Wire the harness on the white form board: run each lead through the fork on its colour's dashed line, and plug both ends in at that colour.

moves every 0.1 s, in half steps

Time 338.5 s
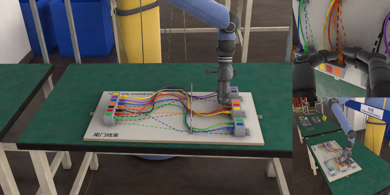C532 R574712564495593464512536592012t500481660i515512659m485520661e488570594

R501470512502500500500t500494499i500511501m500502499
R498456512506500499500m500499500
R493444511514500498500t500502500
R489436507522500497500t500502500
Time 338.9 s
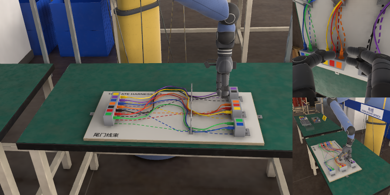C532 R573702566496596471512529595025t500475659i515522660m485523660e484565593

R486438502526500497500
R488450501524500497500e477476493
R492468501516500498500
hold
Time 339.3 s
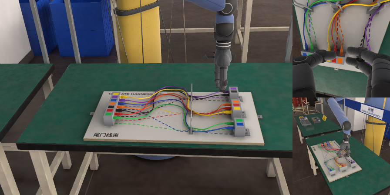C532 R571693566498599484512516598024t500476659i515522660m485523660e477559591

R500496504502500502500
hold
hold
R498496502
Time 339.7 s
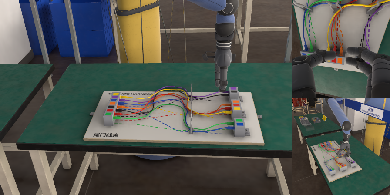C532 R571693566498599485512515598024t500476659i515522660m485523660e477559591

hold
R498498502
R498498502
hold
R500496502
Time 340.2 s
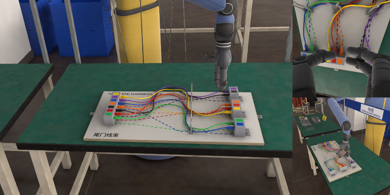C532 R571693566498599485512515598024t500476659i515522660m485523660e477559591

hold
R500494502
R500484504502500500500
R499468504504500500500
R489448507506500499500
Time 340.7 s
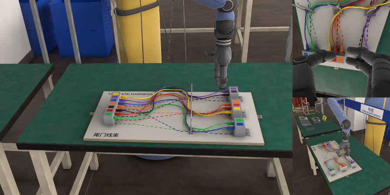C532 R571690566498599487512513598024t500476659i515522660m485523660e475557590

R478432515508500499500
R463426525510500499500
R451428530512502499500e441466495
R448432533512502499500e439468498
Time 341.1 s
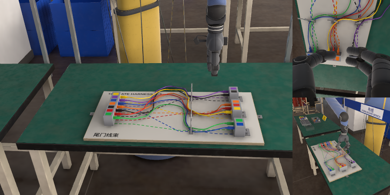C532 R562674572500600494513506599024t500476659i515522660m485523660e464550589

R449438531510500501500e445470499
R463454525508500501500
R478470517506500501500
R489482509504500501500
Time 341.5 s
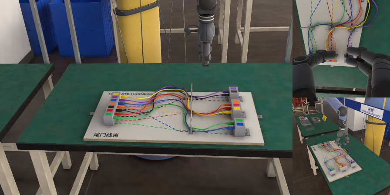C532 R554665576500600499513501599024t500476659i515522660m485523660e453544589

hold
hold
hold
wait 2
R502498504
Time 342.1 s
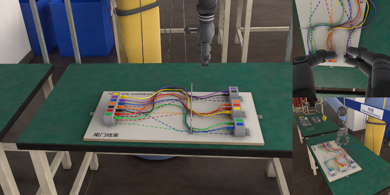C532 R554665576500600500513500599024t500476659i515522660m485523660e453544589

hold
hold
R500496504
hold
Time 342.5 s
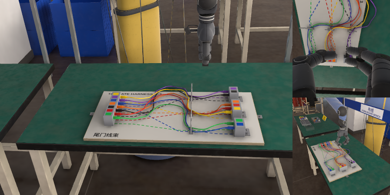C532 R554665576500600500513500599024t500476659i515522660m485523660e453544589

hold
hold
hold
hold
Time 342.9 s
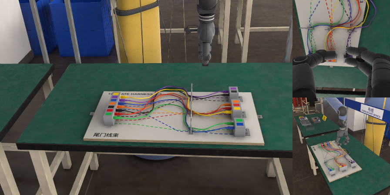C532 R554665576500600500513500599024t500476659i515522660m485523660e453544589

done
